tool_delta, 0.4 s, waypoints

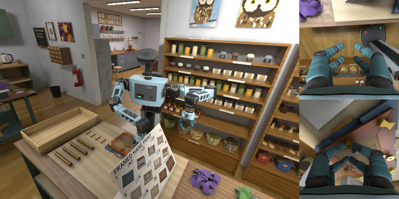R -45 724 764, -9 98 18, -89 0 -46, 13, tips 18 -15 129, 19 15 130, -19 5 126, -19 -5 126. L 276 575 793, 0 100 0, -82 0 58, 21, tips 18 19 131, 19 -19 131, -19 -19 131, -19 19 131. Base. Camera 787, 2 42 91, 100 -4 0

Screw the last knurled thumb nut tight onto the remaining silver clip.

R509484499526500623487t500514495i500477489m500488494r500512494 L500500500500500500499t500500500i500500500m500500500r500500500 B500500500
